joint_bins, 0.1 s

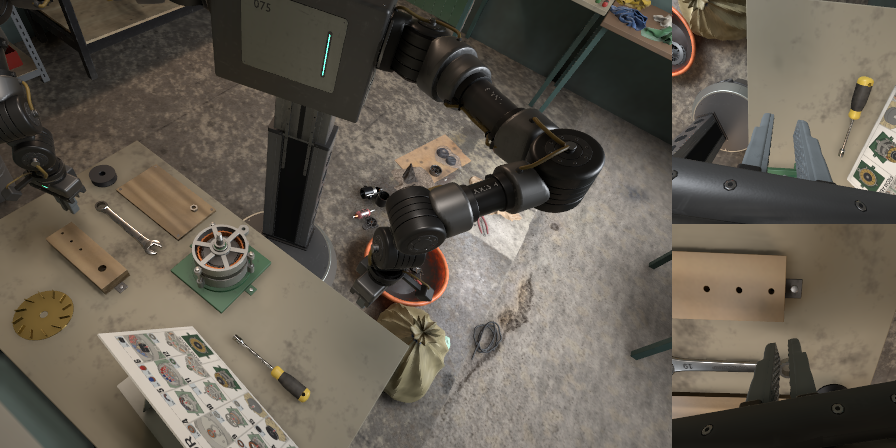R joints 84 57 -123 100 -53 -10 -44, 430 -439 82, 0 -1 -100, -8 -100 1, 11. L joints 101 45 -116 111 -70 1 37, 477 319 234, 1 -1 -100, 88 -48 1, 22. Torso joints 885. Base. Camera 853 212 973, -58 -1 -81, -27 95 18

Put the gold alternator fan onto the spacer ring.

128 128 128 128 128 128 128 25 128 128 128 127 128 128 127 51 128 143 128 132
